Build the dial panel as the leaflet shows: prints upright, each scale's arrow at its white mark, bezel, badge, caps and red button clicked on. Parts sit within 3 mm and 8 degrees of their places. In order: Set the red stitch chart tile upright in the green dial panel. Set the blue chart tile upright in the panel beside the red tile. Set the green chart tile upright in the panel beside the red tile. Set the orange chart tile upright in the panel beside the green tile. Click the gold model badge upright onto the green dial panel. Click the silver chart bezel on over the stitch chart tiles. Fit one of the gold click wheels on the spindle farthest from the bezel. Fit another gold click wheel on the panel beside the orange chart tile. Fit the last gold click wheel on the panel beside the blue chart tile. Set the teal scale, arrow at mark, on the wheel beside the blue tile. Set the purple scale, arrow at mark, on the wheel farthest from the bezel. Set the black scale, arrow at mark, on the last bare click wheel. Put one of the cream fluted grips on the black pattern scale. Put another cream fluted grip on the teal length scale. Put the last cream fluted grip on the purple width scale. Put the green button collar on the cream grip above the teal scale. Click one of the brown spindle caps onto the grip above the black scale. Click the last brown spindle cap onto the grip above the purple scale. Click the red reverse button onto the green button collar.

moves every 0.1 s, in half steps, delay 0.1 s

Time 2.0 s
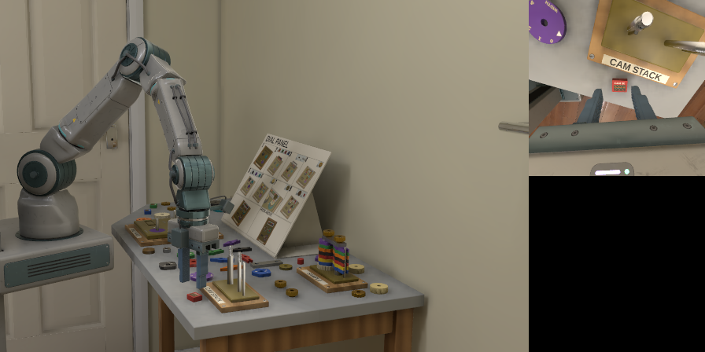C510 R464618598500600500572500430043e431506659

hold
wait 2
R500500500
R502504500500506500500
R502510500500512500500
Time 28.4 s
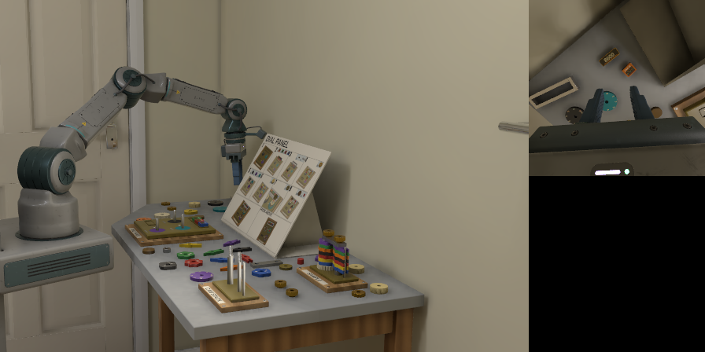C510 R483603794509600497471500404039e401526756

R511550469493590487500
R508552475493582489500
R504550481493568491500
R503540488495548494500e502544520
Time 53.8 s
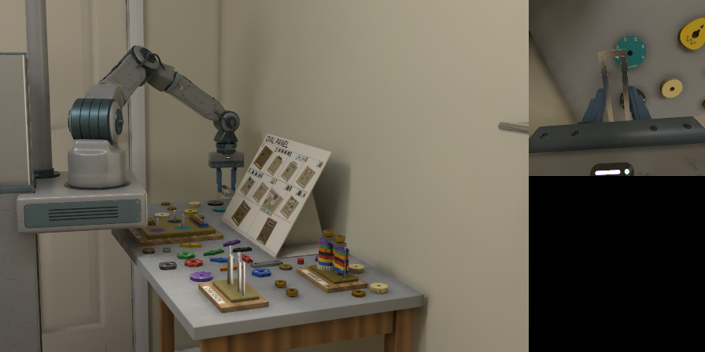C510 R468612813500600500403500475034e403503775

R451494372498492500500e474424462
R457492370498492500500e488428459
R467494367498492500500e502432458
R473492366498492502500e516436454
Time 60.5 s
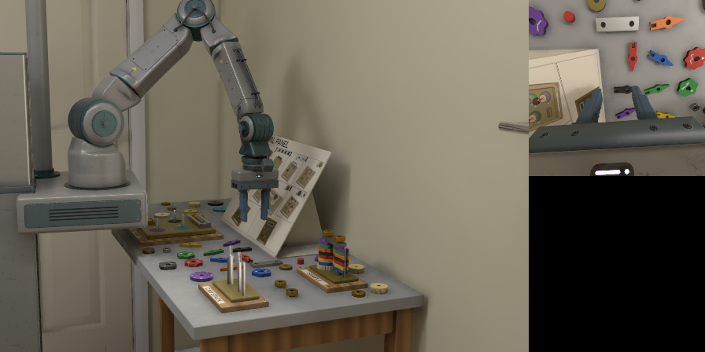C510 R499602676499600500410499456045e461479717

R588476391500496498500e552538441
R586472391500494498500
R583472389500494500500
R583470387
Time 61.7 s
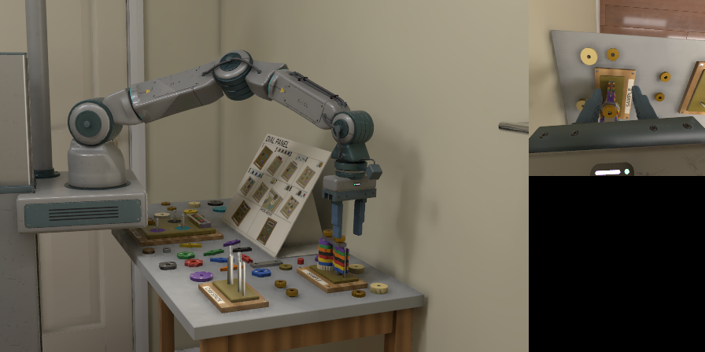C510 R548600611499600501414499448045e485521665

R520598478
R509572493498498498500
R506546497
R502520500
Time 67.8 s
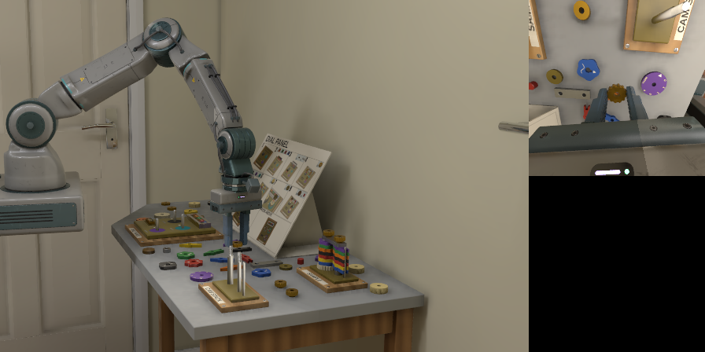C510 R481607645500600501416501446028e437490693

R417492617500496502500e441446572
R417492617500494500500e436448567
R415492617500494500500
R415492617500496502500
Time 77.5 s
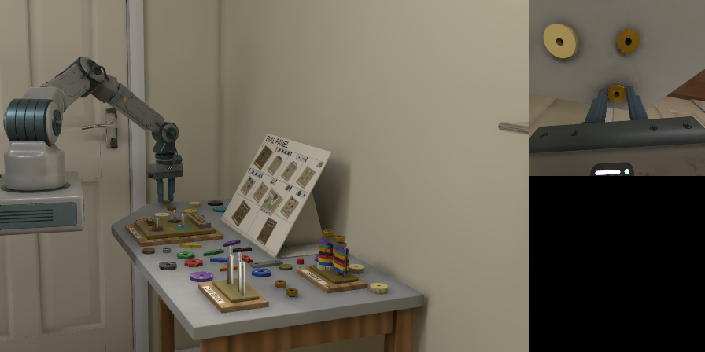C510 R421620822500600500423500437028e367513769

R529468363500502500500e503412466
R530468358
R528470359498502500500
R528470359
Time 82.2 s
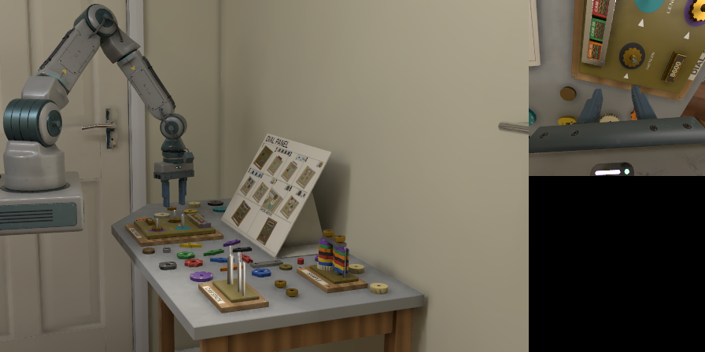C510 R434611762500600500426500433046e380485752

R481520633500484500500
R479522633500484500500
R481522629500484500500e472564543
R483518616502488500500e477560536
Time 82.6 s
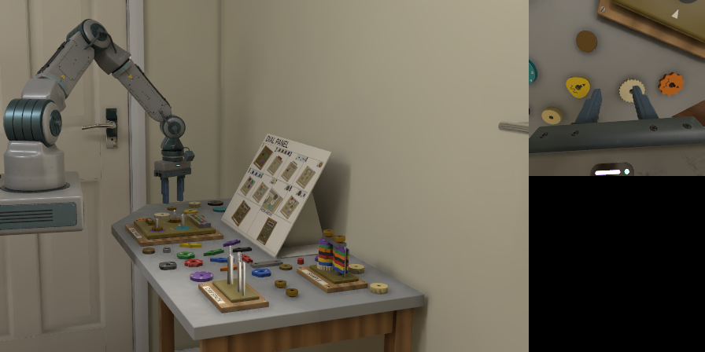C510 R430615788500600500434499425046e373497761

R485516596502490500500
R491510567
R494506541502496500500
R496502520
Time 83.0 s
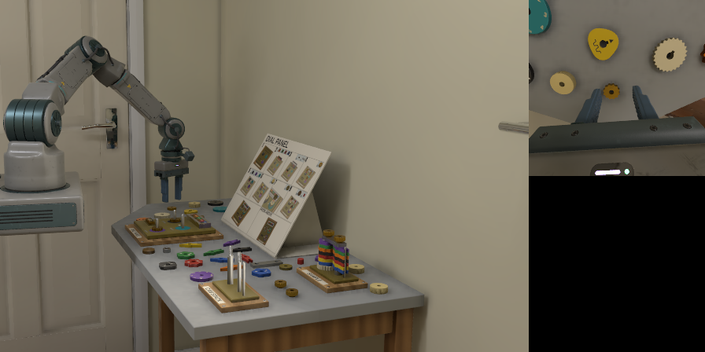C510 R427618806500600500438499422046e371505766

hold
hold
hold
R502510498500504500500
R502520500500508500500
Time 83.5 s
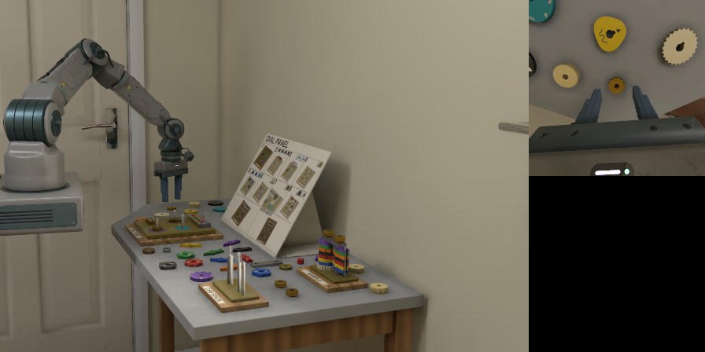C510 R427618807500600501439500421046e372505766

R502528500500510500500
R500526500
R500522498
R500516500
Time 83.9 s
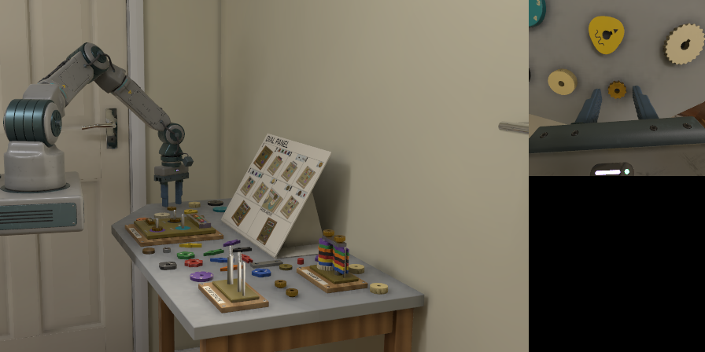C510 R427623807500600500435500424046e372509767

R500510500
hold
hold
hold
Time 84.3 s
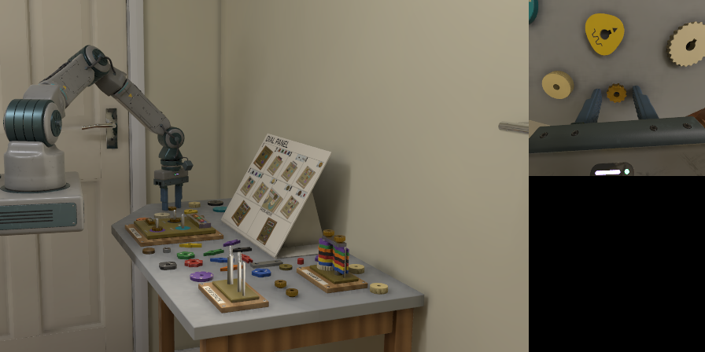C510 R427625807500600500435500424046e373510767

R502500500500500500460
R502500500500500500460
R500500500500500500468
hold
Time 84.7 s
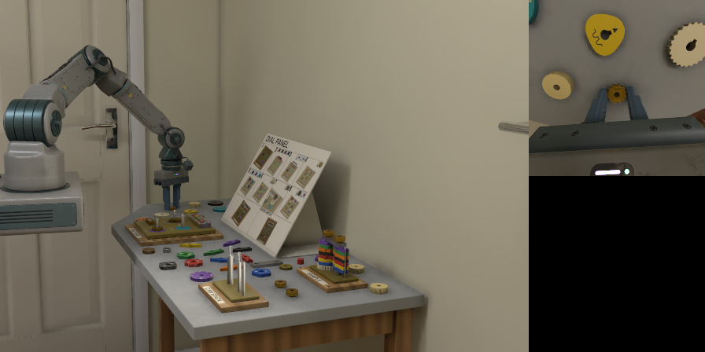C510 R427625807500600500435500424028e373510767

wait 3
R502478498
R503456488
R510438455500498500500
R516436418498494500500e499426466
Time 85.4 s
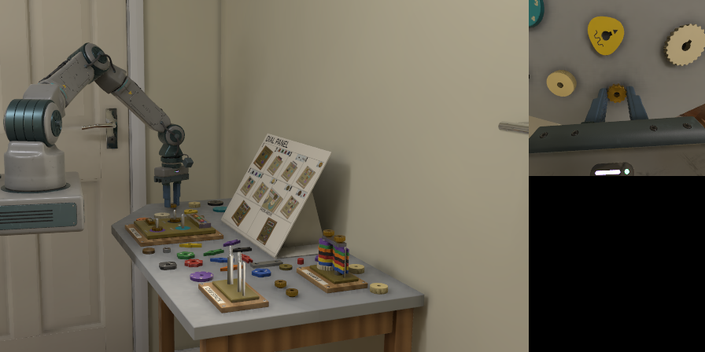C510 R428620806500600501435500424028e372504765

R523448389498490500500e510424459
R526464377500486500500e522430456
R527478371500486500500
R527480371498484500500
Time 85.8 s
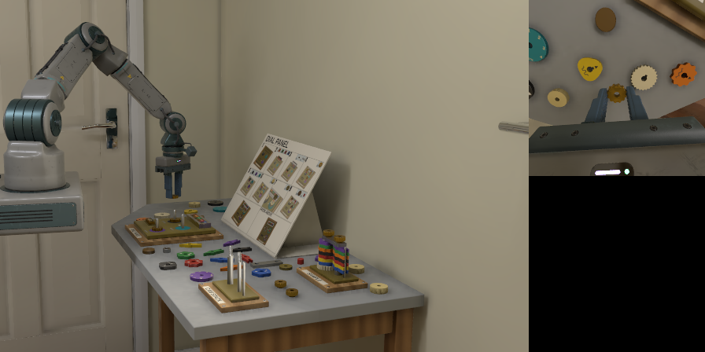C510 R432610784500600501441501419028e376489756

R525482371498484500500
R526482373498484500500
R526480373500484500500
R526480373500484500500
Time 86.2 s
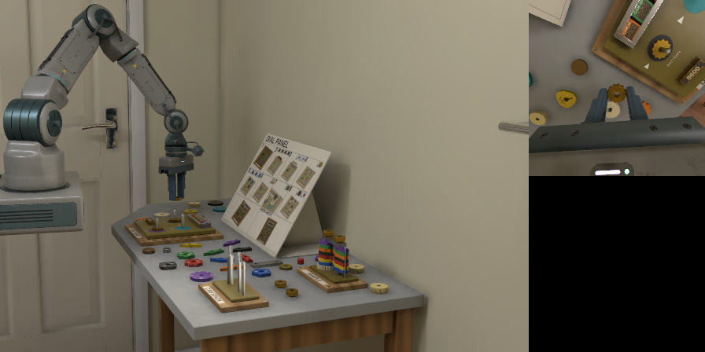C510 R438607758500600500450500414028e386478744

R525482371500486502500e546464437
R526484375498486502500
R523494389498490500500
R519504410498492500500
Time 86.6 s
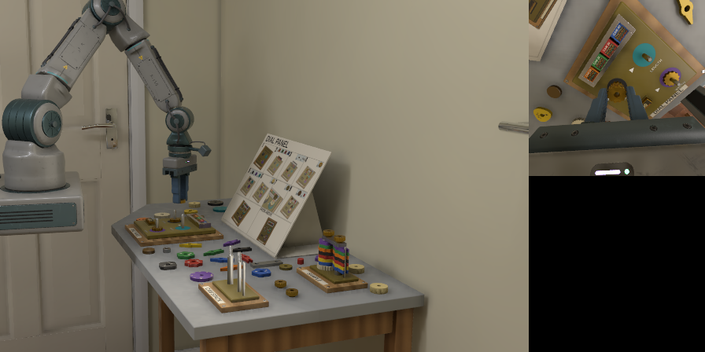C510 R443603733500600500459500409028e395472732

R512514441
R507518471500498500500
R501514490
R500506498
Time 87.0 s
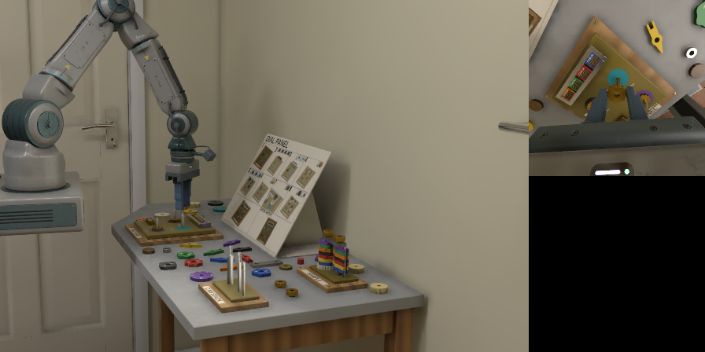C510 R446606723500600500461500408028e401472728

hold
hold
hold
R500504500500498500500
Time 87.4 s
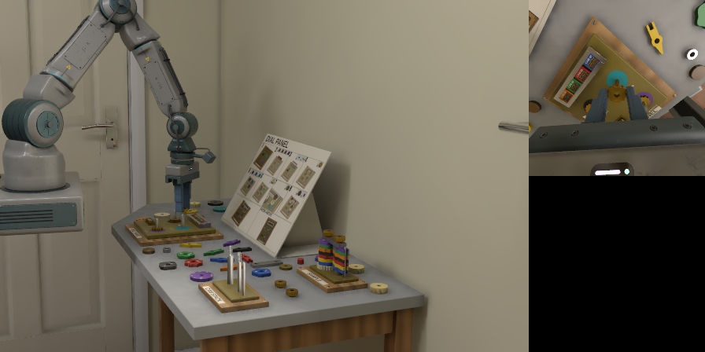C510 R446607723500600500461500408028e401472728

R500506500
R500508500
R500508500
R500508498
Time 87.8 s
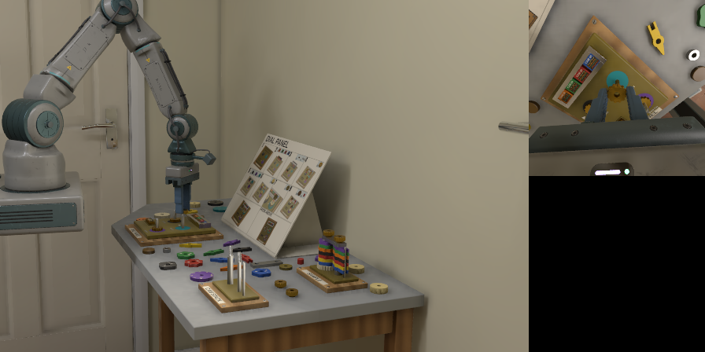C510 R446608723500600500462500407028e402473728

R500510498
R500516500
R500524500
R500528500
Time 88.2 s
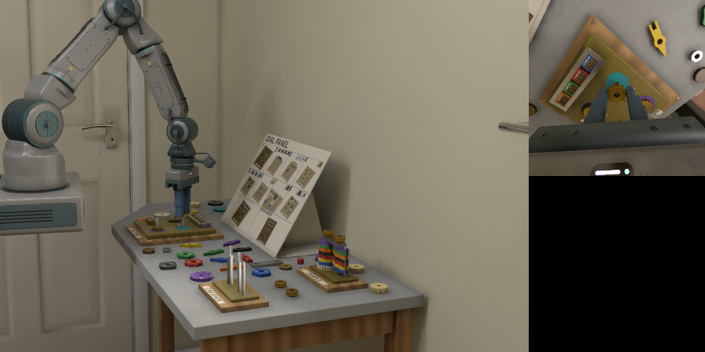C510 R446611723500600500462500407028e405475728

R500530500
R500530500
R500528500
R500520500
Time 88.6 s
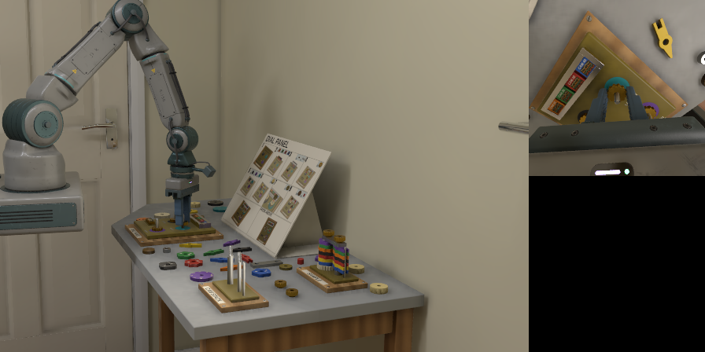C510 R446617723500600500462500407028e409479728

R500512500
hold
hold
R500502500500500500511
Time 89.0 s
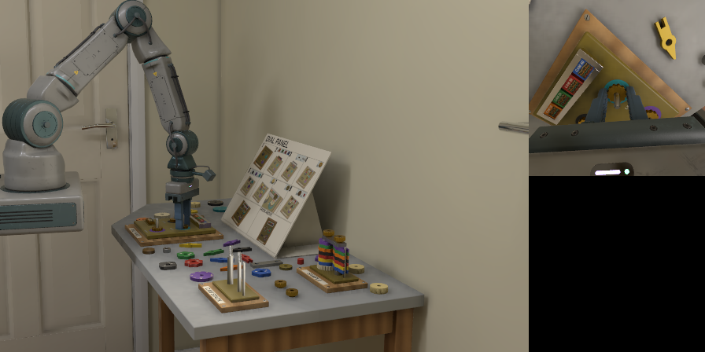C510 R446619723500600500462500408028e411479728

hold
hold
hold
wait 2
R500476500
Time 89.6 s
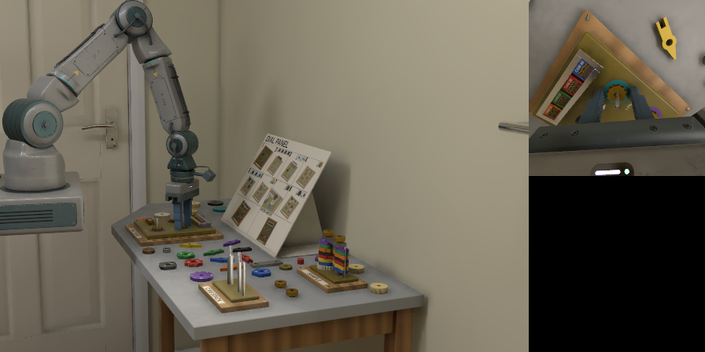C510 R446619723500600500462500408039e411480728

R501452506500500500505
R505428530
R512424557500502500507
R521452594500504500500e437502552
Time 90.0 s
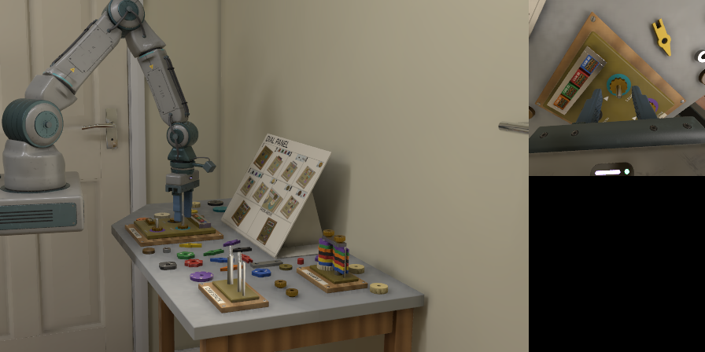C510 R446609726500600501462500408052e400474730

R528488618498504500509
R533514631498504500500
R537516633500504500509
R539516631502504500500
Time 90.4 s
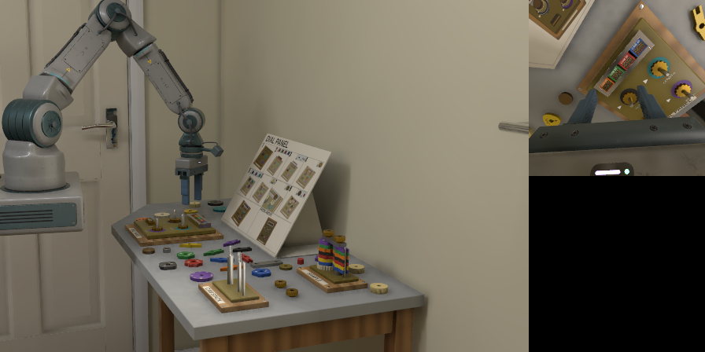C510 R452606750500600499459499409070e394482744

R539516633502504500500
R539518633500504500500
R539518633500504498500
R539520631502504498500e513590547
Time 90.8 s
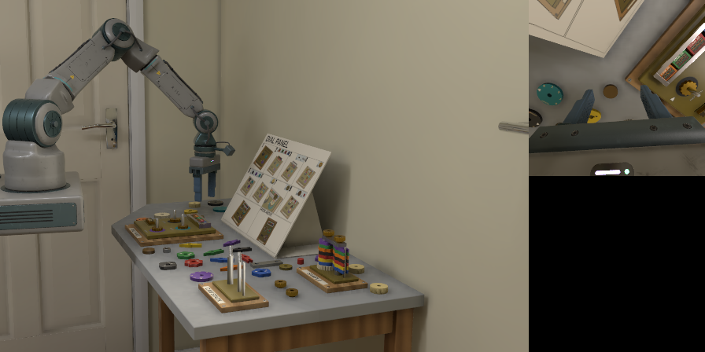C510 R459609776499600499457499410070e395497755

R539520627502504500500e520596538
R535526611
R529530590502502500500
R519532554
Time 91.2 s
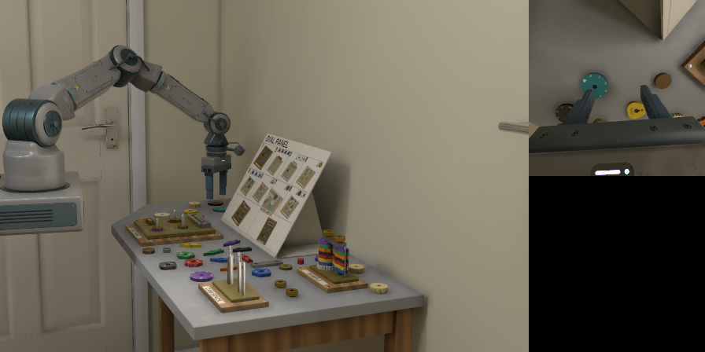C510 R466614800499600499455499411070e400516761

R509528527
R505518508
hold
hold
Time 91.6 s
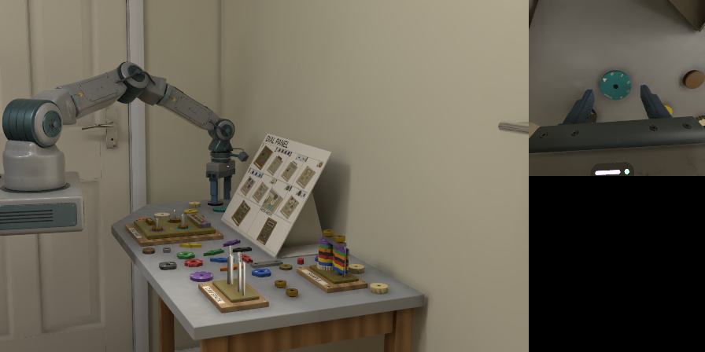C510 R467618806500600500454500411070e402522761

hold
hold
R500508500500502500500
R500518502
R500528500
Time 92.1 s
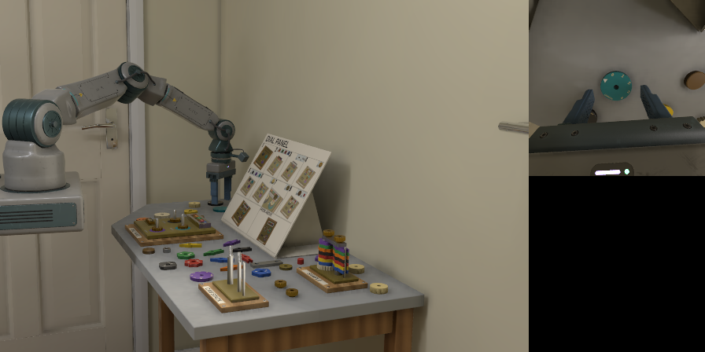C510 R467619806500600500454500411070e402523761

R500528500
R500522500
R500516500
hold
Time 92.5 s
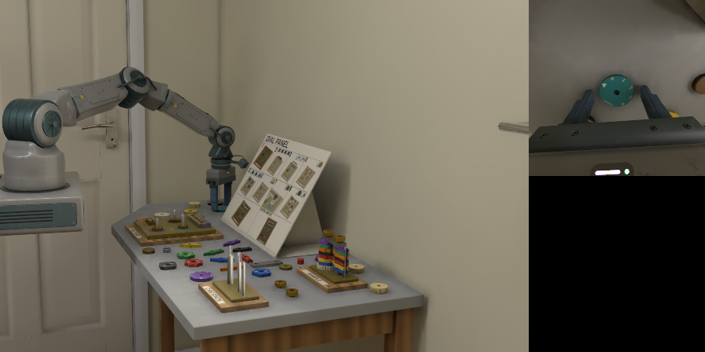C510 R467624806500600500454500411070e403526762

R500504500
hold
R500500500500500500460
R500498500500500500460
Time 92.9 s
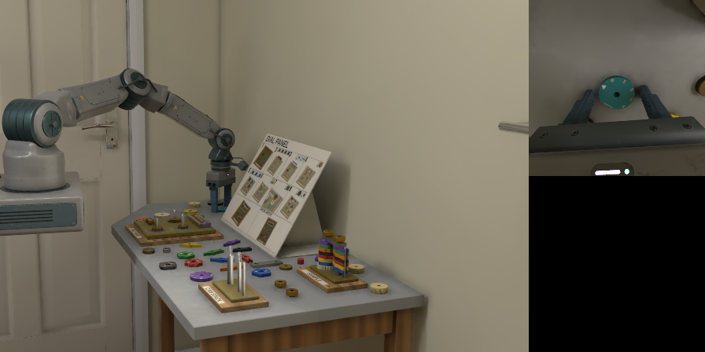C510 R467625806500600500454500411070e403526762

R500498498500500500460
R500500500500500500490
R500500500500500500490
R500500500500500500490
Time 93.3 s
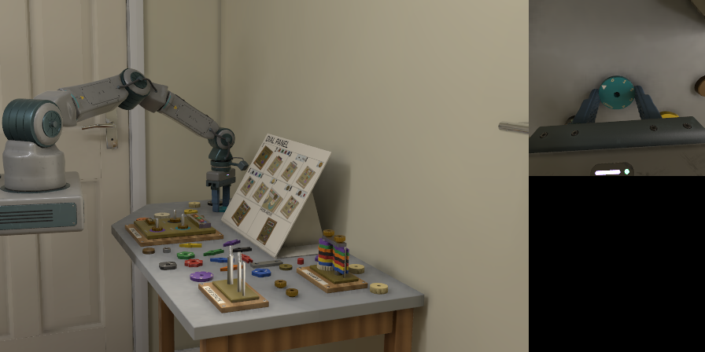C510 R467625806500600500454500411052e403526762

hold
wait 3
R500478496
R499456488500496500500
R490436457500482500500
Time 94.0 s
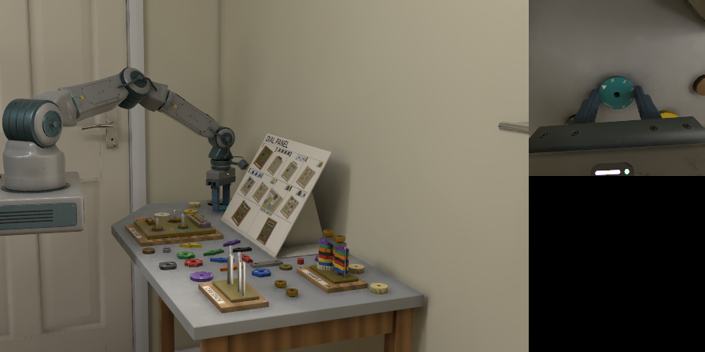C510 R467621805500600500454500411052e402523761

R478438420500464500500
R469448393500448500500e473384469
R466464379500438500500e482394460
R465476373498430500500e495402448
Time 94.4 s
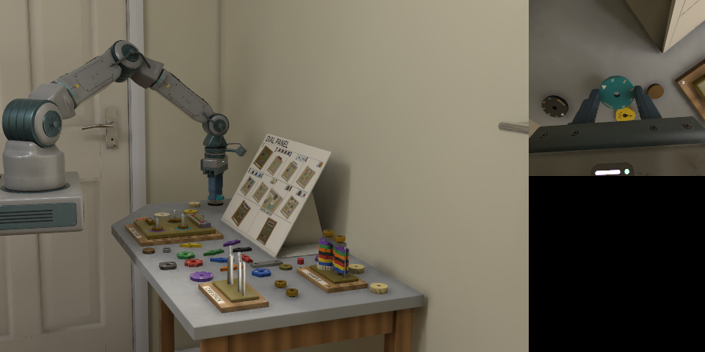C510 R462611786500600501485501401052e397501755

R465482371498424502500
R465482371498420502500
R465482373498418500500
R465480373498420500500
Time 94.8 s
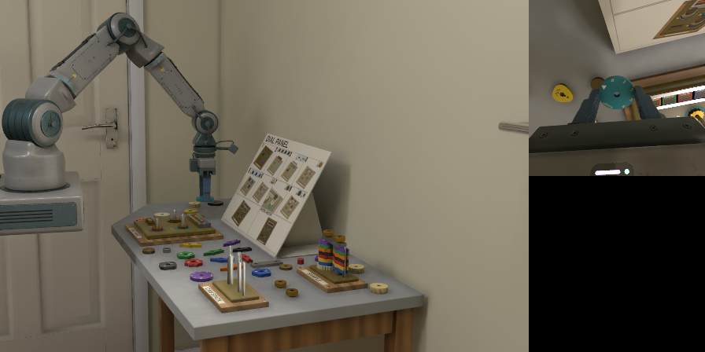C510 R456607761500600500538500407052e400483741

R463482373498422500500
R465482375500426502500
R466484379500434502500
R471492390500448502500
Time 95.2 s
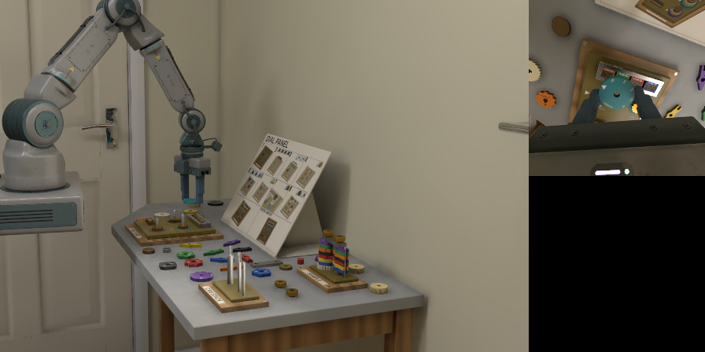C510 R449604736500600501578500437052e404470722

R475504410498460500500
R484516443498474500500
R491520471498486500500
R497516490
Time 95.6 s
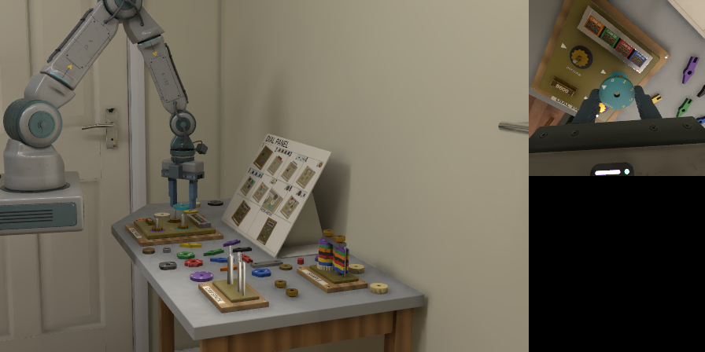C510 R445606723500600500589500455052e408468714

hold
hold
hold
R502502500
R502506500
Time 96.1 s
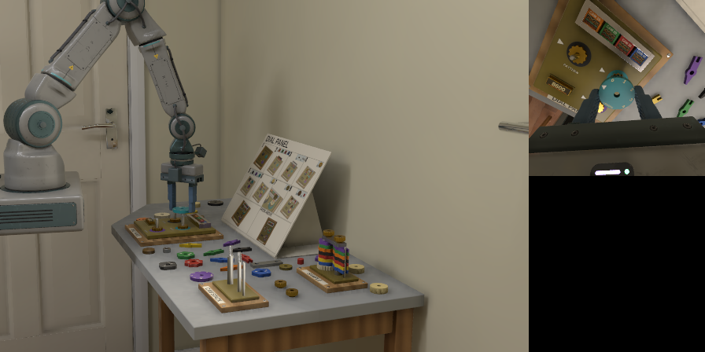C510 R445607722500600500589500455052e408469714

R502506500
R500506500502500500500
R500506500
R500510498e505508508
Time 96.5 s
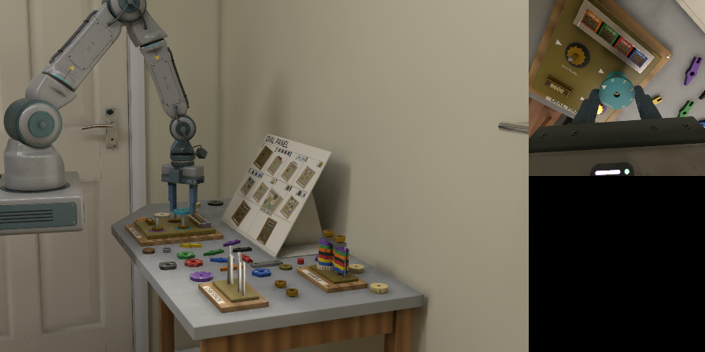C510 R446608722500600500589500455052e410470714

R500516498e507512511
R500520500e513514509
R500522500e519514504
R500522500e518514502
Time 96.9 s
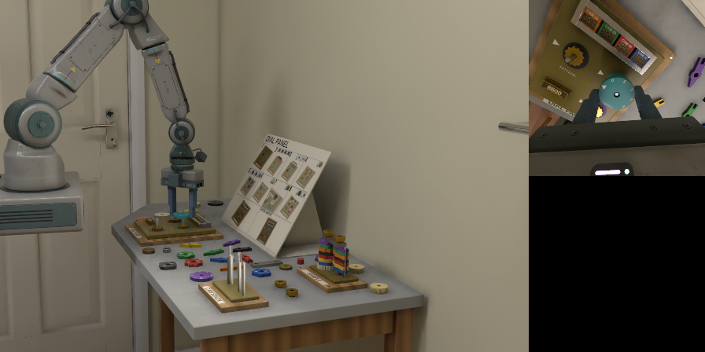C510 R446611722500600500589500455052e412472715

R500524500e518516502
R500522500e516516502
R500516500e512512503
R500510500e508508501
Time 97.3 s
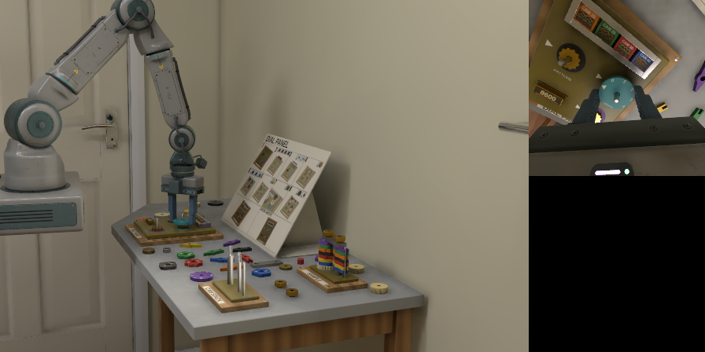C510 R445616722500600500589500455052e415475716

Re504504500
hold
hold
R500500500500500500511
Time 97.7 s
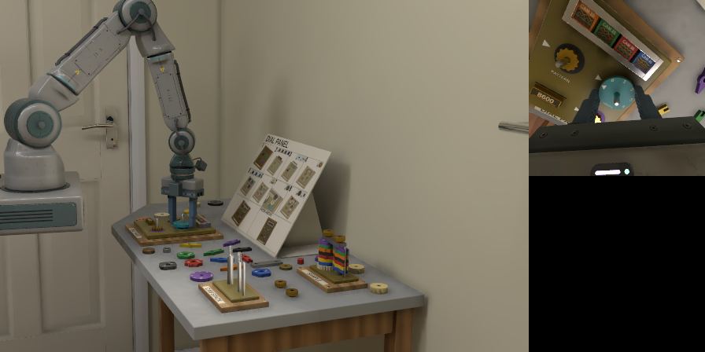C510 R446617722500600500589500455052e416475716

hold
hold
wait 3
R502480496
R503460486500498500500
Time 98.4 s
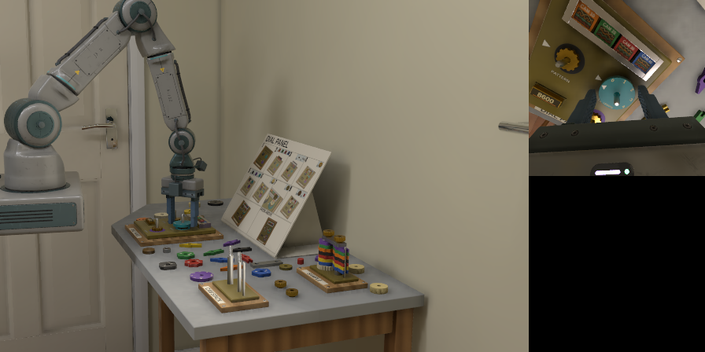C510 R446616722500600500589500455063e415475716

R511452449500488500500
R519462408500476500503
R528484379500466500500
R527502371500458502500
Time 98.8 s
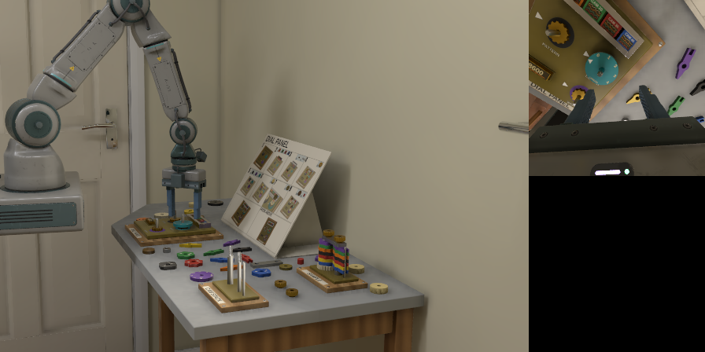C510 R449608707500600501595500468066e414469703

R525514371500452502500
R527518371500450500504
R527518371500448498500
R529518370500448500500
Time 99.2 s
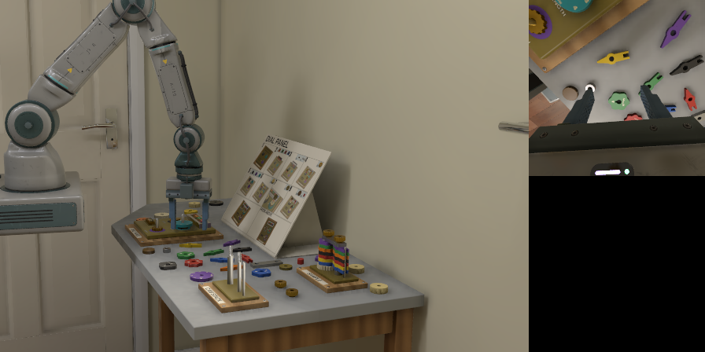C510 R455612681500600501600500502070e422471681

R529518370500448500500
R527520371500450500500e514526400
R528518373500452498500
R528518375500456500500
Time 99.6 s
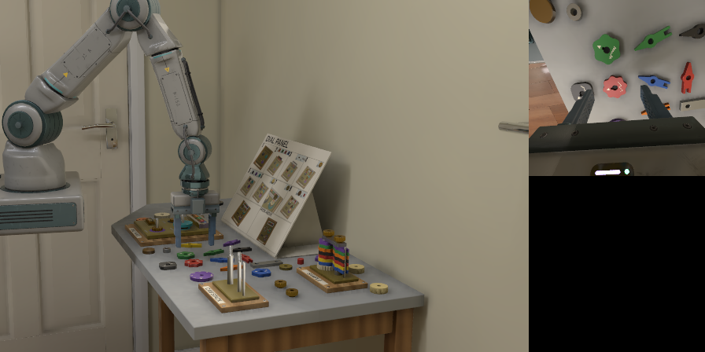C510 R461615655500600501593500536070e425476661

R525516387500466500500
R521512405500476500500
R514508436500484498500
R508506461
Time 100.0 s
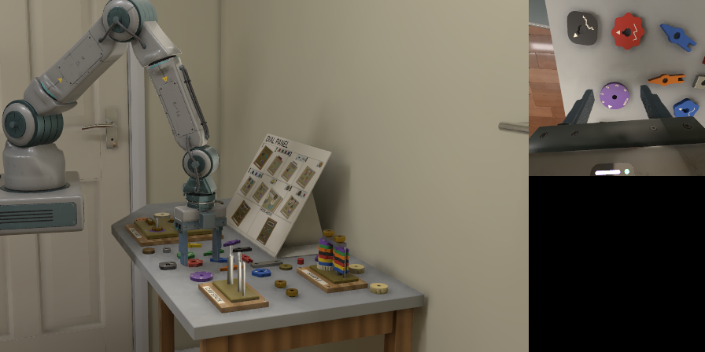C510 R465618635500600501585500553070e424482645

R504502481498496500500
R501500494
R500500500500500500500
hold
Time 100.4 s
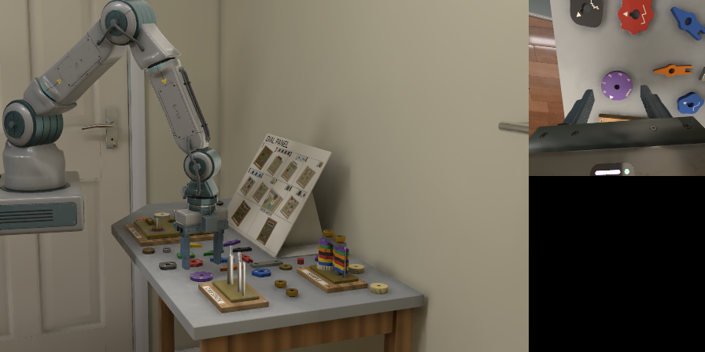C510 R466618633500600500584500555070e424483644

hold
hold
R500510502
R502518500
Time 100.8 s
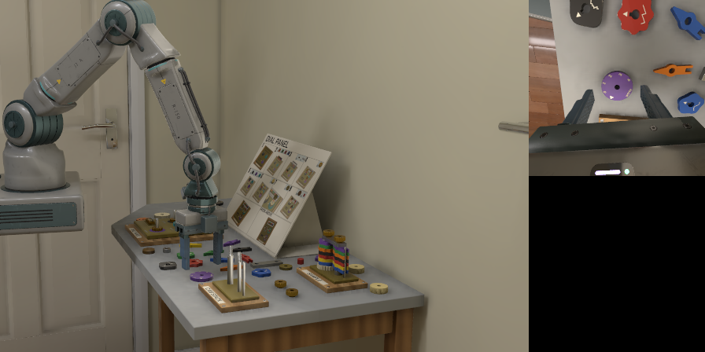C510 R466619633500600500584500555070e425483644

R502526500500502500500
R502526500
R500522500
R500516500
